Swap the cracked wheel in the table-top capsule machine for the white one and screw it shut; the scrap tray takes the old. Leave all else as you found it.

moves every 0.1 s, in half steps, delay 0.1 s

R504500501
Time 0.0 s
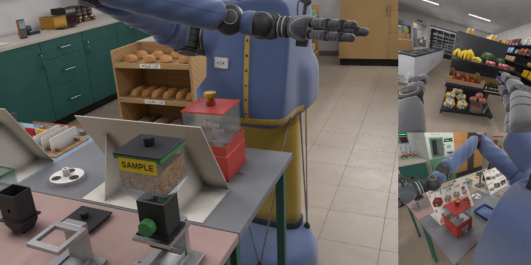C522 R599552536586507450451483414152t500408677i515590678m485590678e420510590

B496500499
B487499496
B474498492
B462498488
B451497484
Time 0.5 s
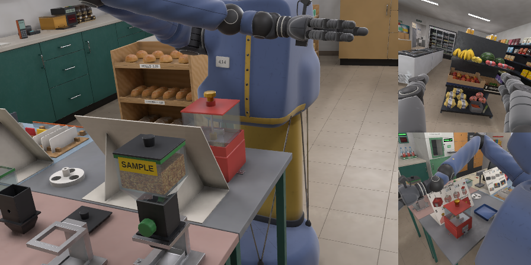C522 R600553544585507448449483415152t500408677i515590678m485590678e423510602

B443497482
R501500498 B437497481
B435497480
B436496480
B439496481
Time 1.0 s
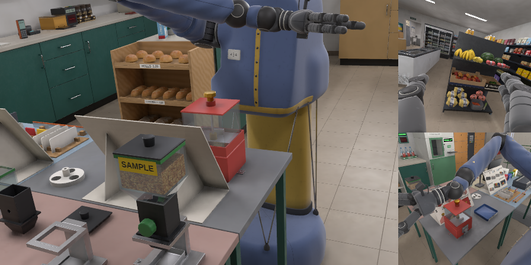C522 R606552569581507442444483419152t500408677i515590678m485590678e432510639

B447497483
B456498486
B467498489
B480499494
hold
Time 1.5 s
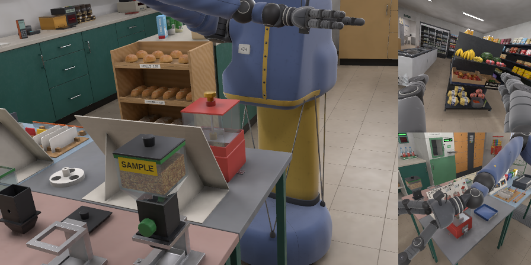C522 R610552585578507438440482422152t500408677i515590678m485590678e439511662

hold
hold
hold
hold
hold
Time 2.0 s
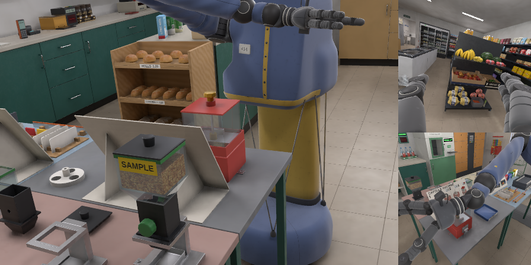C522 R610552585578507438440483422152t500408677i515590678m485590678e440510663

hold
hold
R496500505511504497500t500506500i500494500m500494500
R488502511523510492500t500512500i500488500m500488500
R478504517537518486500t500511500i500489500m500489500e487482521
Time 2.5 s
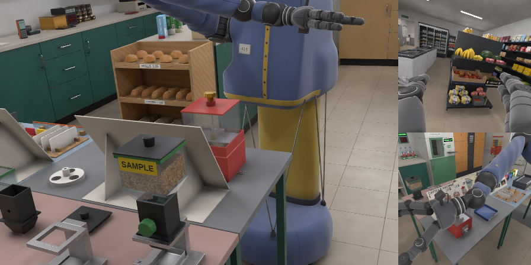C522 R608553586577510436437490423145t500415677i515583679m485583679e440508664

R468508518547524481500t500509499i500490499m500490499
R460508515552528478500t500507499i500490499m500490499
R455506510553532476500t500506500i500489500m500489500
R452506507552534474500t500506500i500488500m500488500e511432547
R449506504550538471500t500507500i500488500m500488500
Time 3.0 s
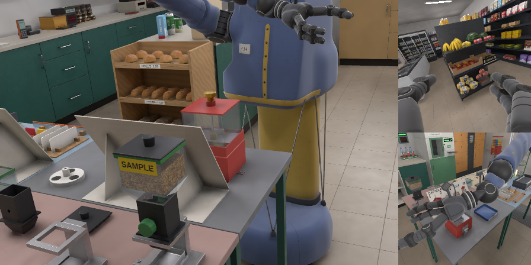C522 R597556589563526427424538447115t500427677i515566678m485566678e439496673

R446504501549540469500t500508500i500488500m500488500
R440502497548544464500t500508500i500488500m500488500
R440504493544546463500t500509500i500495500m500495500e516448538
R436504490543550461500t500509500i500495500m500495500
R434504489542554458500t500509500i500496500m500496500
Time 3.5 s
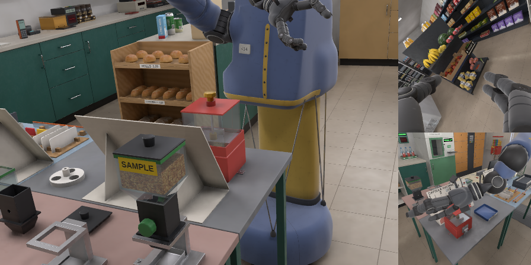C522 R580557588544540420434575500089t500441677i515552678m485552678e442484683

R431504486540556456500t500509500
R429506485539560451500t500503500i500495500m500495500e516468523
R427508485538562451500t500501500i500499500m500499500e517470520
R429508485536566450500t500505500i500497500m500497500e516474515
R427510485534568448500t500514499i500491499m500491499e514484508
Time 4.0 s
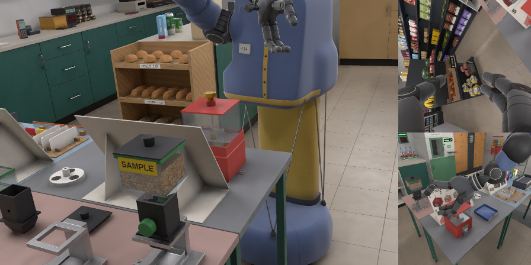C522 R559560584522553418488585552076t500448677i515547678m485547678e444477689

R427512485532572447500t500502500i500501500m500501500e512488503
R423514486531578445500e511492499
R424516488527582443500e508498494
R426520491525586443500e505504489
R429522492525588443500e505510485
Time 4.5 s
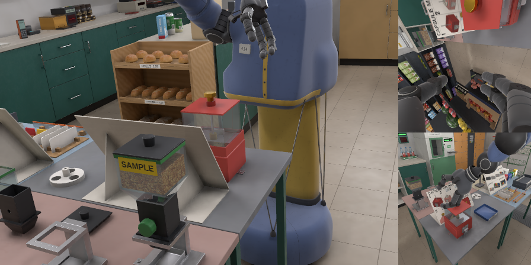C522 R538564581499569427566555551074t500451677i515547678m485547678e445476689

R429524494525592443500e502514480
R432526497522594446500e508504486
R436528498520600447500e525480499
R440528499519602449500e527480500
R446526501520600452500e527480500
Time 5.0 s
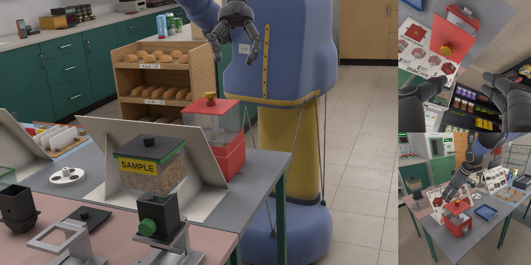C522 R520572581485586450598505479074t500451677i515548678m485548678e449475687

R448528501520602454500e523488494
R452524500519604458500e519498487
R456524500520604462500e518502482
R461522497520604466500e509512476
R468518497519598470500e507514475
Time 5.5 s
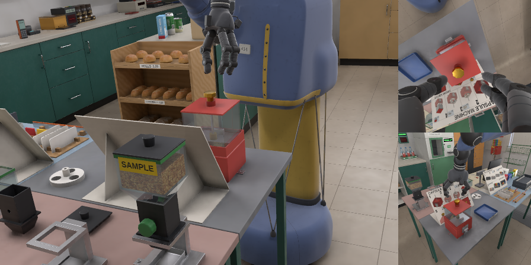C522 R506580581488598482537487408074t500451677i515548678m485548678e453474685

R470516495520592475500e499522475
R476512497519578478500e487530473
R484508497513556485500
R492504498509534492500
R500500500503516497500
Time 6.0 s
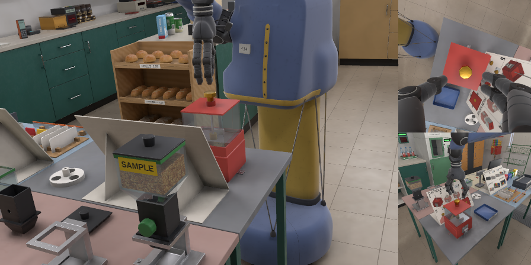C522 R500583581500600500475500403074t500451677i515548678m485548678e450480680

hold
hold
hold
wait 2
R504496501
R506496502
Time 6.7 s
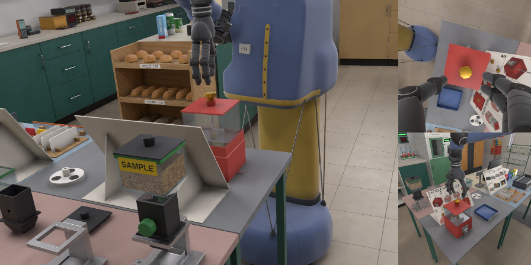C522 R501583581500600500473500404074t500451677i515548678m485548678e450481679

hold
hold
R504504499t500502500i500498500m500498500
R505512497t500505500i500495500m500495500
R507524498
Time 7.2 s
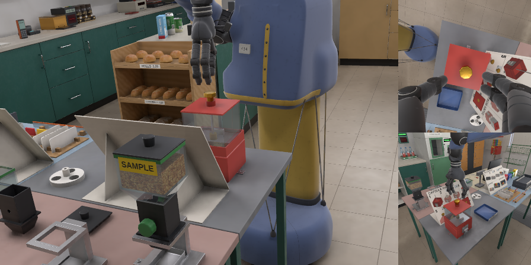C522 R501584581500600500473500404073t500452677i515547678m485547678e450481679

R507534496t500505500i500495500m500495500
R507538496t500505500i500495500m500495500e497520482
R507538498t500503500i500498500m500498500
R506534500t500511498i500492499m500492499
R504526501t500503500i500498500m500498500
